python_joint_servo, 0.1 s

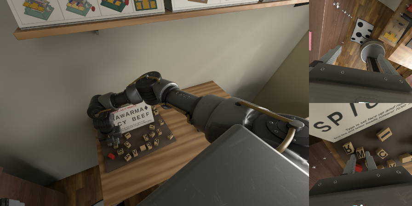R joints 73 4 -103 69 -71 -11 -5, 524 -55 53, 0 0 -100, -34 -94 0, 30. L joints -59 140 26 128 -42 -5 163, 399 345 204, 0 0 -100, 0 -100 0, 110. Torso joints 849. Base. Head -35 47. Camera 116 -45 744, 56 -39 -73, -57 -82 0
right.servo_j([1.278, 0.065, -1.797, 1.208, -1.238, -0.186, -0.082])
right.gripper.move(0.030)
left.servo_j([-1.033, 2.452, 0.450, 2.236, -0.733, -0.079, 2.842])
left.gripper.move(0.110)
torso.move(0.849)
base.move(0.000, 0.000, 0.000)
head.move(-0.609, 0.823)

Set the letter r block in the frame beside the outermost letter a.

right.servo_j([1.288, 0.061, -1.743, 1.202, -1.292, -0.194, 0.166])
right.gripper.move(0.038)
left.servo_j([-1.032, 2.452, 0.450, 2.235, -0.733, -0.078, 2.842])
